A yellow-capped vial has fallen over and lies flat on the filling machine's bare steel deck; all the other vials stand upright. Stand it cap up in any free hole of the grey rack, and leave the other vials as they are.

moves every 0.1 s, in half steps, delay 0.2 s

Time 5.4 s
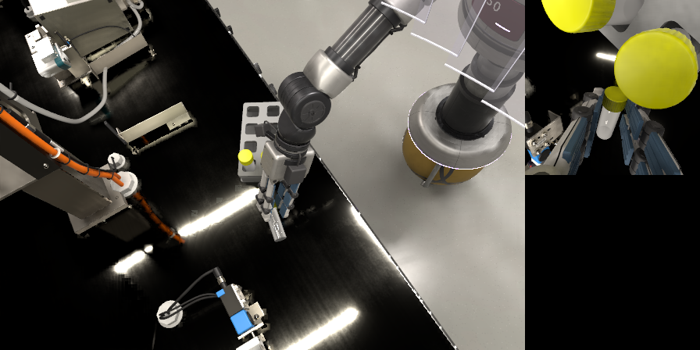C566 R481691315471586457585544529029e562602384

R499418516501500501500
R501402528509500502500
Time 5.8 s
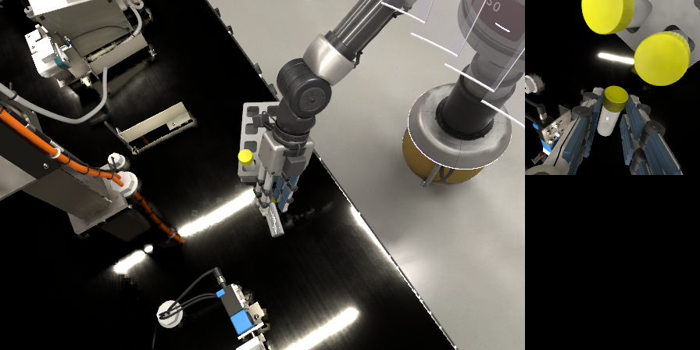C566 R481683316470585457585544529030e562591385

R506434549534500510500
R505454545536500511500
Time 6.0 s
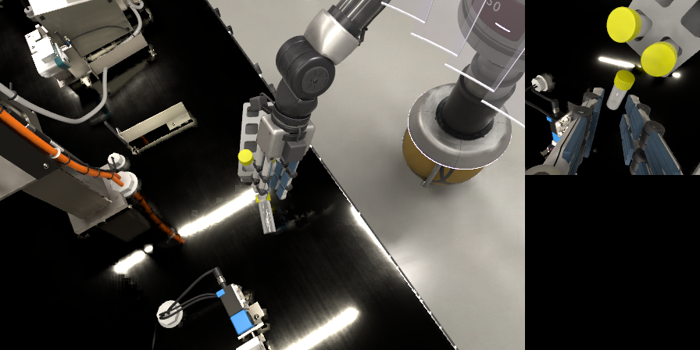C566 R481670320469587461584544531028e564579386

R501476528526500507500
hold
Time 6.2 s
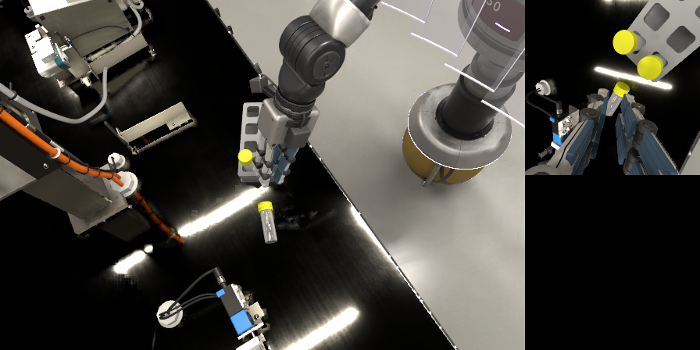C566 R482663325466589471582544536018e566572386

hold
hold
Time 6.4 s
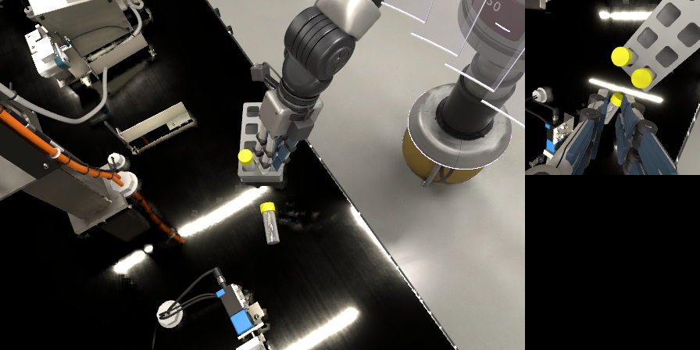C566 R482660329463591480581542541018e568569385

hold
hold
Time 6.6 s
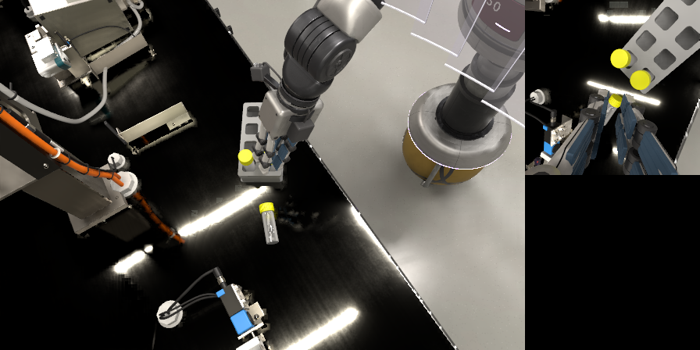C566 R482660329463591481581542541018e568570385

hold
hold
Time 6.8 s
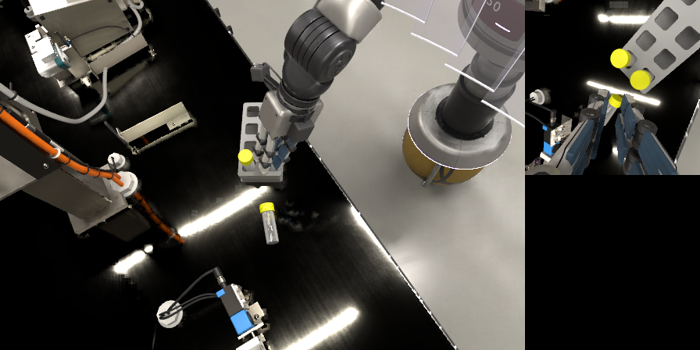C566 R482660329463591481581542541018e568570385

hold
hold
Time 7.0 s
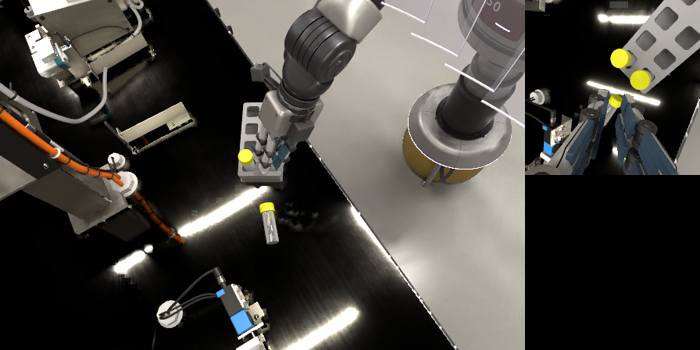C566 R482660329463591481581542541018e568570385

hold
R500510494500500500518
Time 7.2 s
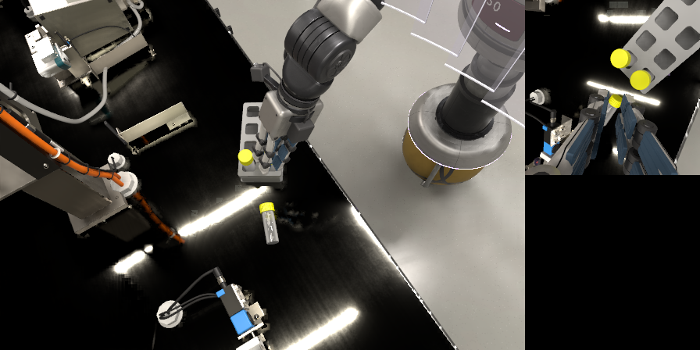C566 R482660329463591481581542541018e568570385

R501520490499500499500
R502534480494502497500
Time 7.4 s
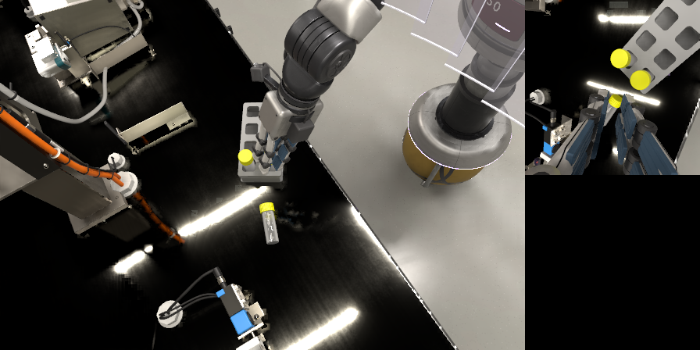C566 R482660329463591481581542541018e568570385

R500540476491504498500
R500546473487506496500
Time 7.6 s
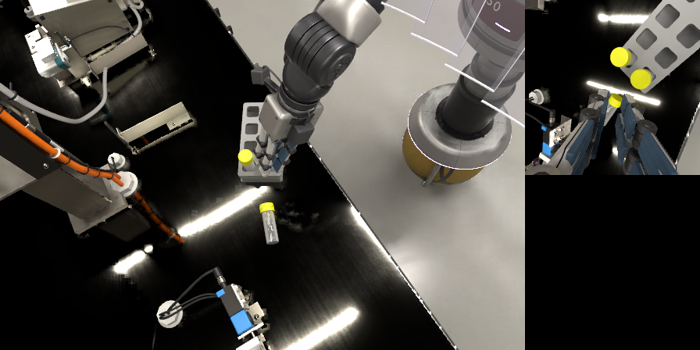C566 R482661328463591481581542541018e567572384

R500546473481506494500
R500546473477508493500
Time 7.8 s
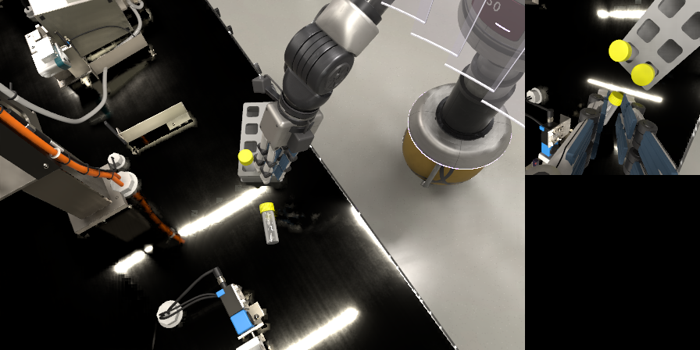C566 R482665326464591479582542539018e567575383

R499546475474510490500
R496548475471510490500
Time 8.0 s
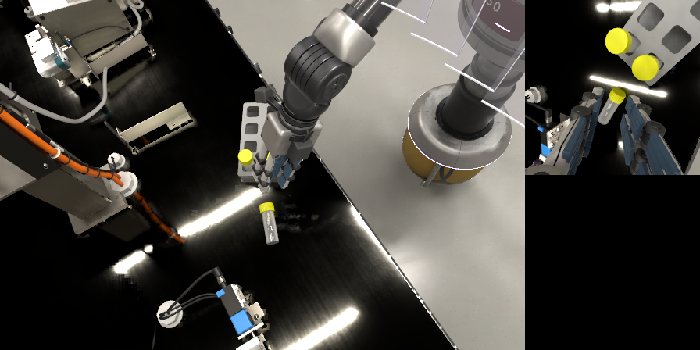C566 R482670323464590476583542536031e566579383

R495548476471508490500
R492548479477508493500
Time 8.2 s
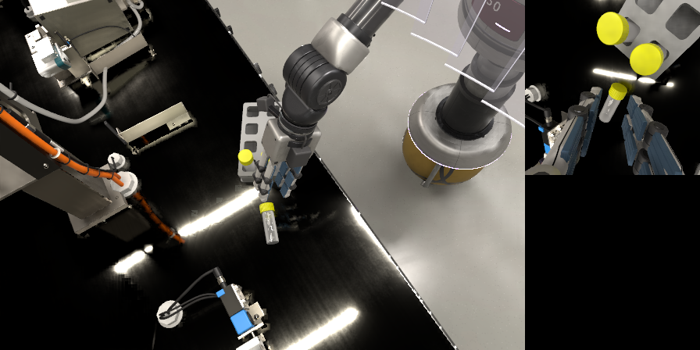C566 R482674320466589470586542530036e564583383

R491544481486506495500
R491538486
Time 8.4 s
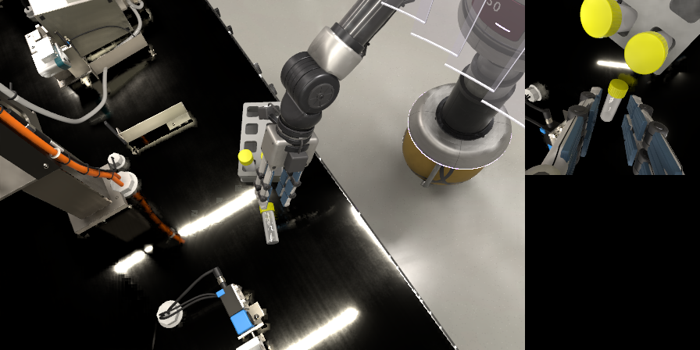C566 R482679318468587462588542523036e563588384

R491532489496500499500
R493522493
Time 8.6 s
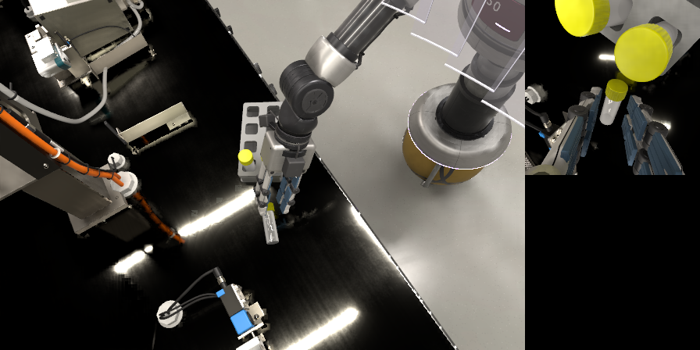C566 R481685315470585456590541517036e562595384

R496514496
R497506497
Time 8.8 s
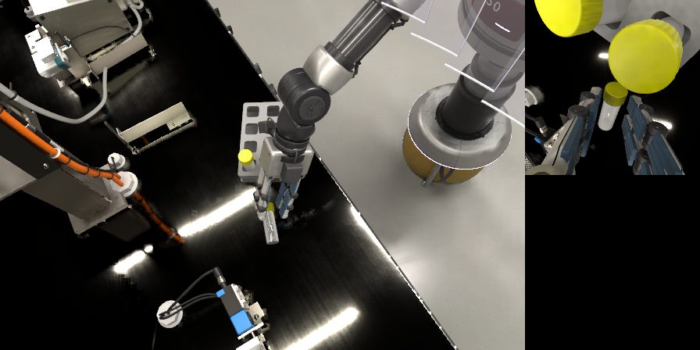C566 R480688314470584455590541516036e562601384

hold
hold
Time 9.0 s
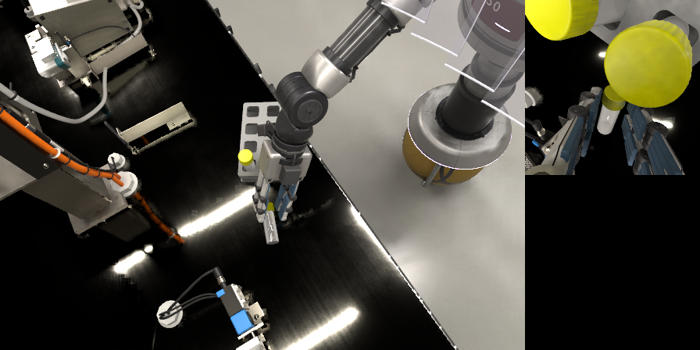C566 R480690314470584455590540516036e562604384

R500502500500500500482
hold
